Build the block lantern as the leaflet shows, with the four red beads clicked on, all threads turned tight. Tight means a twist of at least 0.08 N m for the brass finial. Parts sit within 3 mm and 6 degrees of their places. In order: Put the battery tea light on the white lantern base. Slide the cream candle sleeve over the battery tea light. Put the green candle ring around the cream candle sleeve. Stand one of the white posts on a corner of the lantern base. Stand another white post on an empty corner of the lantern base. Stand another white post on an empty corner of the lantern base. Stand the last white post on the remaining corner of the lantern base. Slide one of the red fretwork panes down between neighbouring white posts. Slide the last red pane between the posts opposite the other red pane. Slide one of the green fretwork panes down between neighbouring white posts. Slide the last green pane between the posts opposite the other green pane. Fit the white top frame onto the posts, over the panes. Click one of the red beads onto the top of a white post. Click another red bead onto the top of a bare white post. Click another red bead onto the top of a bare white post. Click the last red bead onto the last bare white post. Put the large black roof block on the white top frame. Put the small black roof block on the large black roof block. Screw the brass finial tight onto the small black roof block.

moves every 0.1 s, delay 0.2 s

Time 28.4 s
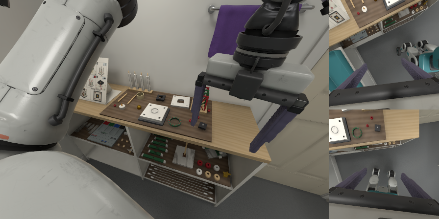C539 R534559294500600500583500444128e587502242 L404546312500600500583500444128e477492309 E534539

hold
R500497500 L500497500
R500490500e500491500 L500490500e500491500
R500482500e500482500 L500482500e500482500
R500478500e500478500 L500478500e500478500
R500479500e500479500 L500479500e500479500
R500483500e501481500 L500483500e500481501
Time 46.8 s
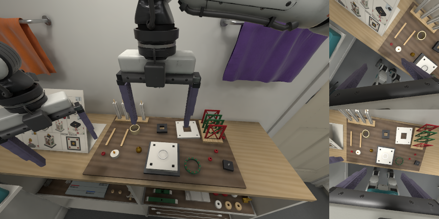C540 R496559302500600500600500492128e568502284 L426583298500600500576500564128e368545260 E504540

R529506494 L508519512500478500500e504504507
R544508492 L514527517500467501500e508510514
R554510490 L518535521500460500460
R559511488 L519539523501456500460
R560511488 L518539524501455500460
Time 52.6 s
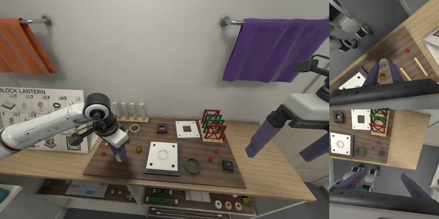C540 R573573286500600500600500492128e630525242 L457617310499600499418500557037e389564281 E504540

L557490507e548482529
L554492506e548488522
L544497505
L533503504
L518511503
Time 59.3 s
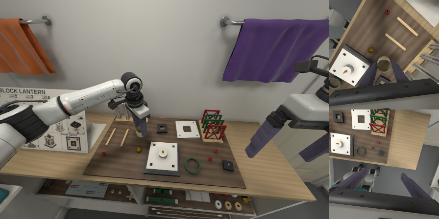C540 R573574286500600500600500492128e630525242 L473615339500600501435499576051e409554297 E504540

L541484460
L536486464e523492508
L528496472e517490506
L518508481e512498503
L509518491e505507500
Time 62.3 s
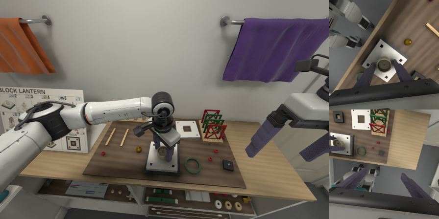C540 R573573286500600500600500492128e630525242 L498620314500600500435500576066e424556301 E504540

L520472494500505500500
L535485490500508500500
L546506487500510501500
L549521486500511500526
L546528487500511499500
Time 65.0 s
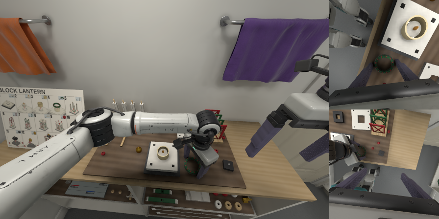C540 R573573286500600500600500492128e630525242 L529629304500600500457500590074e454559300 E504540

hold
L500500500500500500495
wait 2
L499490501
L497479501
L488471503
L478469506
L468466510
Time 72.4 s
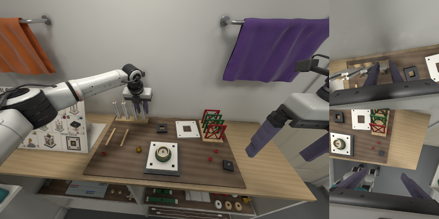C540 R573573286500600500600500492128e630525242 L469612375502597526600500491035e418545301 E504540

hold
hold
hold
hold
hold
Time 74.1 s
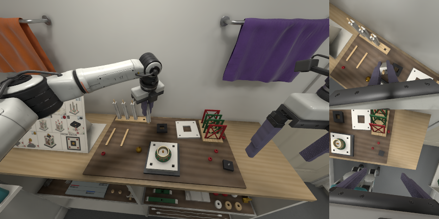C540 R573573286500600500600500492128e630525242 L478598355482596520573500568018e425538303 E504540

L519491462500455500500e520468498
L519491462500455499500e517476498
L520492461500454499500e512482497
L521495461499454500500e510487497
L522497462500454500500e507494499
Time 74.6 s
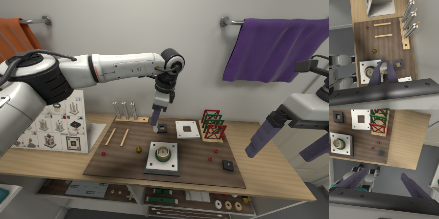C540 R573573286500600500600500492128e630525242 L488593334474597499496500600018e437526303 E504540

L522500463500455500500e500497499
L522503463500455499500e496499500
L522505463500455499500
L522508465499457500500
L518513472499464500500
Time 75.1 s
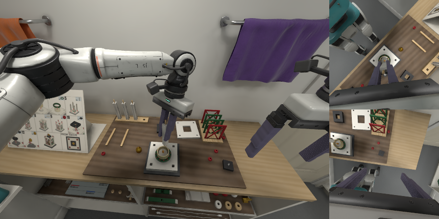C540 R573573286500600500600500492128e630525242 L500593313484597480422500562018e439522302 E504540

L513518480500473500500
L507521489500485500500
L502521496
L500513500
hold
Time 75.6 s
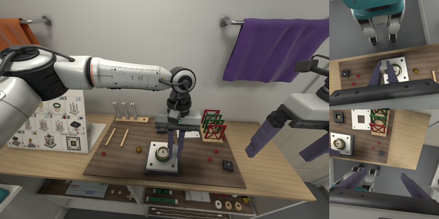C540 R573573286500600500600500492128e630525242 L508601299497597474400500509018e437525303 E504540

hold
hold
hold
L500502500
L500505500
L500507500
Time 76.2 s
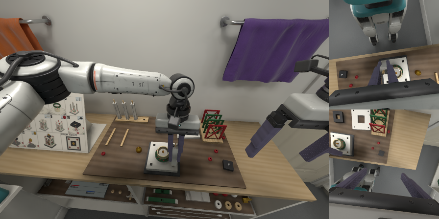C540 R573573286500600500600500492128e630525242 L508604299498597474400500508018e437526303 E504540

L499507500
L499508500
L500509500
L500507500
L500504500
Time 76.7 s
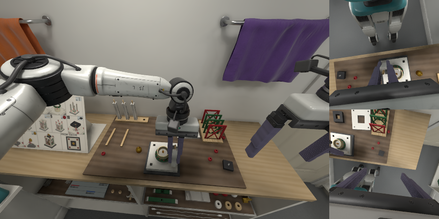C540 R573573286500600500600500492128e630525242 L508607299498597474400500508018e437528303 E504540

hold
hold
L500501500500500500513
hold
hold
hold
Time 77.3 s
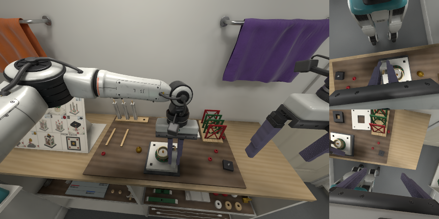C540 R573573286500600500600500492128e630525242 L508609299498597474400500509018e437529304 E504540

hold
hold
L500493500
L500481500
L500469500
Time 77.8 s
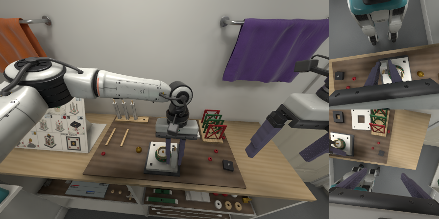C540 R573573286500600500600500492128e630525242 L508609299498597474400500509031e437529304 E504540

L500462500
L500459500500504500500
L498460501500511500500
L492470508500521500500
L483486517499533500500
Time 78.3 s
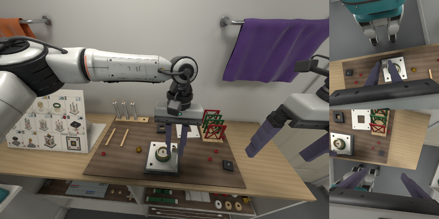C540 R573573286500600500600500492128e630525242 L508590299497597475401500513031e436521302 E504540

L476499526499541500504
L473505530500543500500
L472506532500543500500
L471507532500543501500e494497499
L471508533501543500500e490489497
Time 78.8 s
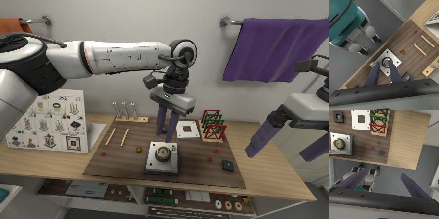C540 R573573286500600500600500492128e630525242 L497586311482597482431501573035e437520302 E504540

L472507534501543500500
L473507533500543500500
L474508533500543500500
L474508534500543500500
L474507534500543500500
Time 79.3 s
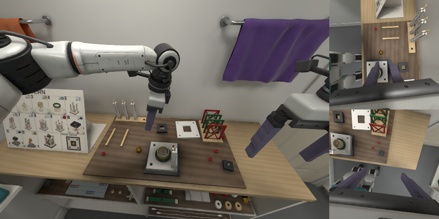C540 R573573286500600500600500492128e630525242 L481590330474597501506500600035e430519301 E504540

L475507533500543500500
L476507532500543500500
L476507532500543500500
L476507532501543500500
L477507530501541500500
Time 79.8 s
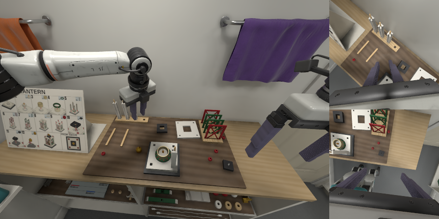C540 R573573286500600500600500492128e630525242 L467594348484597519577500564035e415523299 E504540

L479507528500538500500
L483505523500532500500
L488504516501523500500
L493502509501514501500
hold
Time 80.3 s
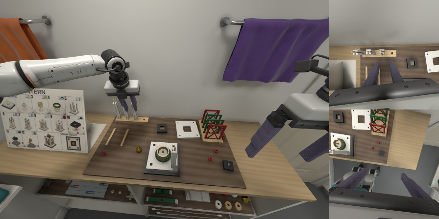C540 R573573286500600500600500492128e630525242 L456597363501597525600499500035e402529294 E504540

hold
L500500500500500500500
hold
L500500500
L501505504
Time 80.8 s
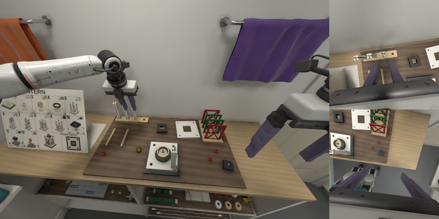C540 R573573286500600500600500492128e630525242 L455598365502597526600500491035e401530294 E504540

L501514511
L501521517
L502525520500501500500
L502525519
L501522516
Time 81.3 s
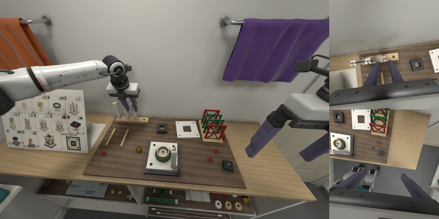C540 R573573286500600500600500492128e630525242 L456605370502597525600500491035e404533296 E504540

L501514511
L501506505
hold
hold
L500499500500500500465
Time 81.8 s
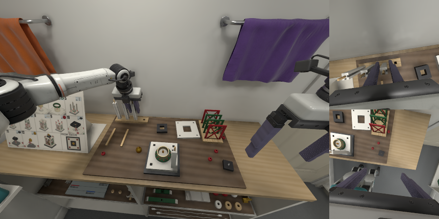C540 R573573286500600500600500492128e630525242 L456613376502597525600500491035e410538299 E504540

hold
L500500500
hold
hold
hold
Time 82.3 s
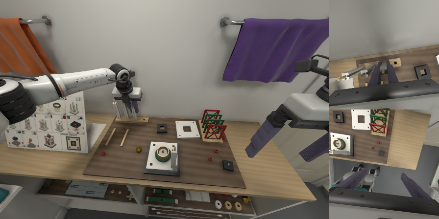C540 R573573286500600500600500492128e630525242 L456613376502597525600500491018e410538299 E504540

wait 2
L500489500
L501478499500498500500
L503476494500488500500
L505481489500476500500
L507488484500467500500
L509493481500460500500
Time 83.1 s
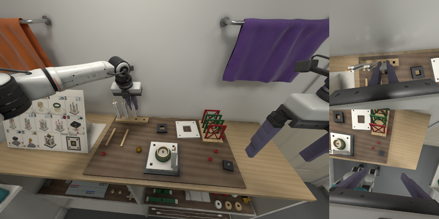C540 R573573286500600500600500492128e630525242 L457604375499597526600500504018e410535299 E504540

L510495479500457500500
L511495478499456500500
L510495477499456500500e522493505
L511495477500456500500e521493504
L511494477500456500500
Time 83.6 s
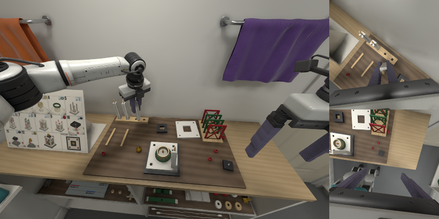C540 R573573286500600500600500492128e630525242 L462601363481597517569500573018e418530301 E504540

L512495477500456500500
L513495477500456500500
L513495476500457500500
L514496477500457500500
L516496479500456500500
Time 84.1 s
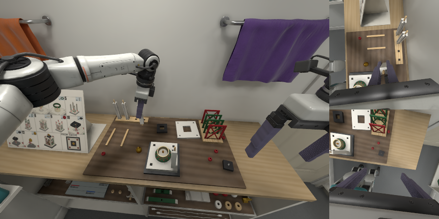C540 R573573286500600500600500492128e630525242 L469598350474597498492500600018e428529303 E504540

L518497480500456500500
L519497482500456500500
L520498483500456500500
L522499485500457500500
L524500487500457500500
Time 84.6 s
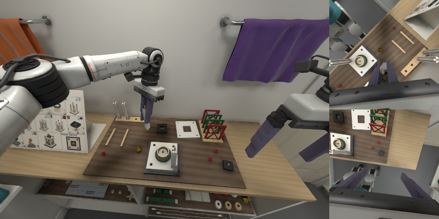C540 R573573286500600500600500492128e630525242 L478596339484597480421500561018e432530303 E504540

L525500488500456500500
L525500488500456500500e491498499
L524499489500456500500e488495498
L524499490500456500500
L525500491500456500500
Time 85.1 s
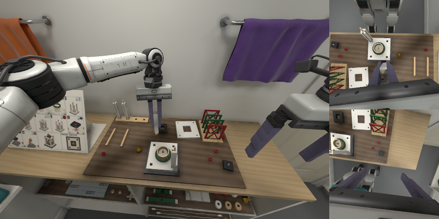C540 R573573286500600500600500492128e630525242 L492596332504597475402499483018e430530303 E504540

L525500491500456500500
L524500491500456500500
L523500492500457499500
L521501493500459499500
L517506494499466500500
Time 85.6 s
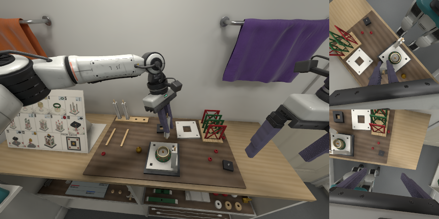C540 R573574286500600500600500492128e630525242 L505596327521597486447500415018e424527302 E504540

L513513495499474500500
L507518498500485500500
L502519500
L500513500
hold
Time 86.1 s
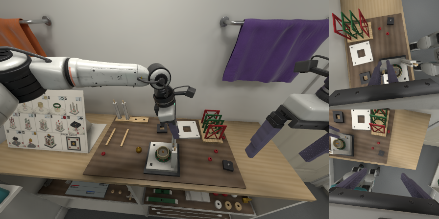C540 R573574286500600500600500492128e630525242 L512602324526597498492500400018e424525302 E504540

hold
hold
L500502500
L501505500
L501506500
L500506500
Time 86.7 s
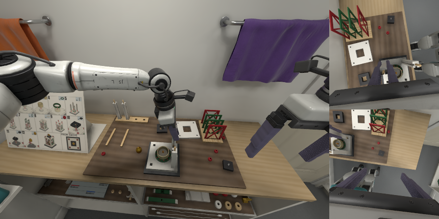C540 R573574286500600500600500492128e630525242 L512604324526597498492500400018e424526302 E504540

L499508500
L500509500
L500507500
L500505500
hold
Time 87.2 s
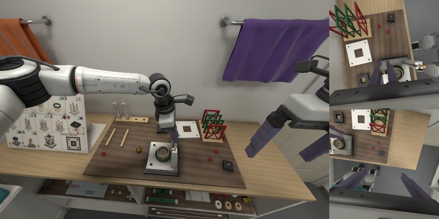C540 R573574286500600500600500492128e630525242 L512608324526597498492500400018e425529302 E504540

hold
hold
L500501500500500500513
hold
hold
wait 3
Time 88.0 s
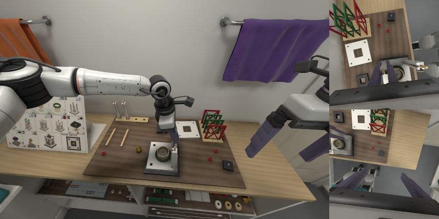C540 R573574286500600500600500492128e630525242 L512609324526597498492500400023e425529302 E504540

L500492500
L500479500
L500467500
L500461500
L498463501500505500500
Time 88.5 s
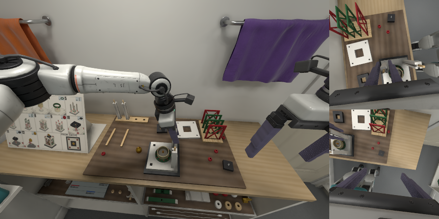C540 R573574286500600500600500492128e630525242 L512605324526597498492500400031e425527302 E504540

L494472503500512500500
L488484505499522500500
L482495507499534500500
L478502509500541500504
L476504510500544500500
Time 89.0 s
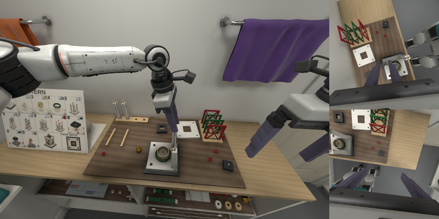C540 R573574286500600500600500492128e630525242 L510589326525597493473500404031e423522301 E504540

L475504510500546500500
L475504511501546500500
L475504512501546500500
L474504512501546500500
L474503512500545500500
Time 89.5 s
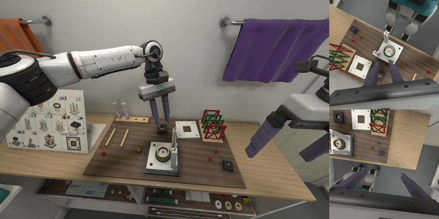C540 R573574286500600500600500492128e630525242 L496590331512596477411500455035e427528303 E504540

L474503513500545500500
L474504514501546500500
L475504514501546500500
L475503514500546500500
L475503515500546500500
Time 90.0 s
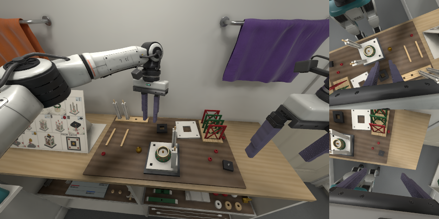C540 R573574286500600500600500492128e630525242 L482592338490597476408500539035e433529303 E504540

L475503516500545500500
L476503516500545500500e484493497
L477503516500546500500
L478503516500546500500
L478503517500545500500
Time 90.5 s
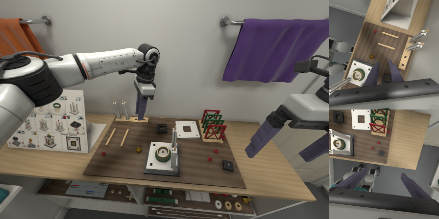C540 R573574286500600500600500492128e630525242 L468594347475597492470500595035e428528303 E504540

L478503517500545500500
L479503516500545500500
L479503515500545500500
L480503515500545500500
L481504514499545500500
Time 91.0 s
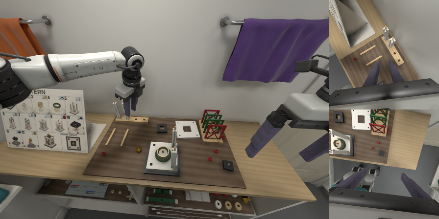C540 R573573286500600500600500492128e630525242 L456596356478597514554500584035e413527299 E504540

L482503513499543500500
L484503512500538500500
L487503509500532500500
L489502507500526500500
L493501505500517500500
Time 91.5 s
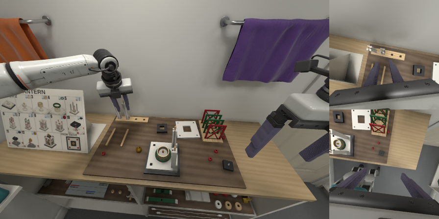C540 R573573286500600500600500492128e630525242 L446597364495597525598500519035e397530292 E504540

L497500502500508500500
L499500500
hold
hold
L501510507
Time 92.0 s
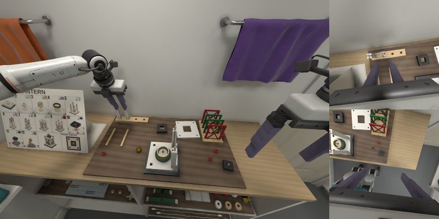C540 R573573286500600500600500492128e630525242 L443598366503597526600500491035e394532290 E504540

L502519515500501500500
L502525520
L502526520
L501523518
L501518514
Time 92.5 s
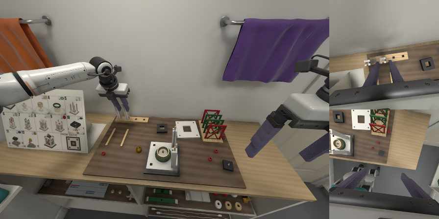C540 R573573286500600500600500492128e630525242 L444606372503597525600500491035e398535293 E504540

L501510508
hold
hold
L499500500500500500465
hold
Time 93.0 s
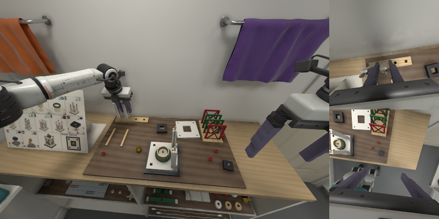C540 R573573286500600500600500492128e630525242 L444613377503597525600500491035e404539296 E504540

hold
hold
hold
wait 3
L501488499
L502476497500498500500
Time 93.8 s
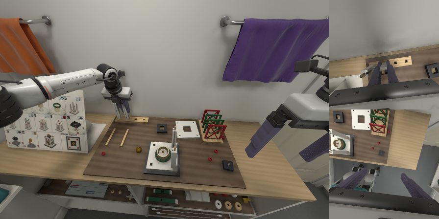C540 R573573286500600500600500492128e630525242 L444613377503597525600500491018e403539296 E504540

L507476488500492500500e495483496
L513483475500484500500
L521488461500475500500
L527492451499469500500
L529494446499466500500
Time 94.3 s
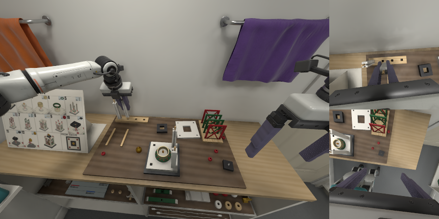C540 R573573286500600500600500492128e630525242 L447604372499597526600500503018e401533295 E504540

L530494444499465500500
L530494443499464500500
L530494443499464500500
L531494443499465500500
L532494443499465500500e531491510
